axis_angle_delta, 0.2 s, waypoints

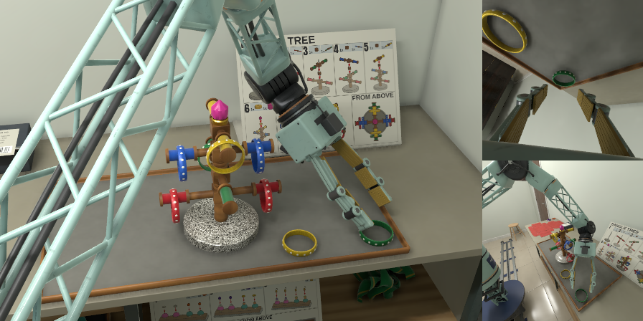R 645 -643 874, -53 -53 -67, 71 -70 0, 82. Camera -222 -197 1642, 80 -16 -57, -19 -98 1

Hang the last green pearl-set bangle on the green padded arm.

position: -0.7 -0.7 -2.3; rotation: -0.07 -0.44 0.90 0.1
